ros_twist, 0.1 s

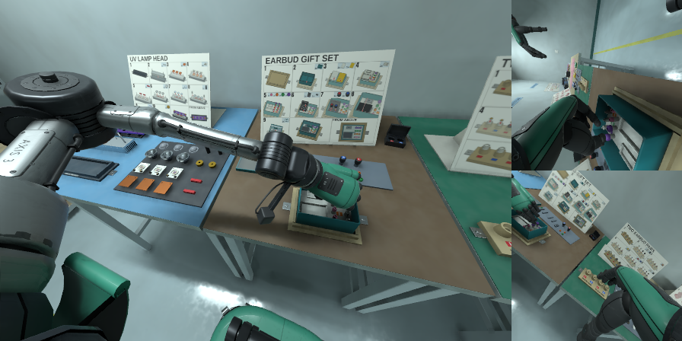R 302 -422 235, 0 0 -100, 98 21 0, 96, tips 15 -12 123, 21 106 124, 4 106 125, -13 107 122, -28 104 102. L 451 -38 72, 59 -17 -79, 25 97 -2, 6, tips 15 -32 125, 16 -62 126, 6 -44 74, -10 -40 66, -22 -39 59. Base. Camera 171 32 423, 62 30 -72, 36 -93 -8

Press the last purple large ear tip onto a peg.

right_twist: {linear: {x: 0.000, y: 0.000, z: 0.000}, angular: {x: 0.00, y: 0.00, z: 0.00}}
right_gripper: {position: 0.096}
right_thumb: {thumb_x: 0.000, thumb_y: 0.000, thumb_z: 0.000}
right_index: {index_x: 0.000, index_y: 0.000, index_z: 0.000}
right_middle: {middle_x: 0.000, middle_y: 0.000, middle_z: 0.000}
right_ring: {ring_x: 0.000, ring_y: 0.000, ring_z: 0.000}
right_little: {little_x: 0.000, little_y: 0.000, little_z: 0.000}
left_twist: {linear: {x: 0.001, y: 0.001, z: -0.031}, angular: {x: 0.00, y: 0.00, z: 0.17}}
left_gripper: {position: 0.006}
left_thumb: {thumb_x: 0.000, thumb_y: 0.000, thumb_z: 0.000}
left_index: {index_x: 0.000, index_y: 0.000, index_z: 0.000}
left_middle: {middle_x: 0.000, middle_y: 0.000, middle_z: 0.000}
left_ring: {ring_x: 0.000, ring_y: 0.000, ring_z: 0.000}
left_little: {little_x: 0.000, little_y: 0.000, little_z: 0.000}
cmd_vel: {linear: {x: 0.000, y: 0.000}, angular: {z: 0.00}}
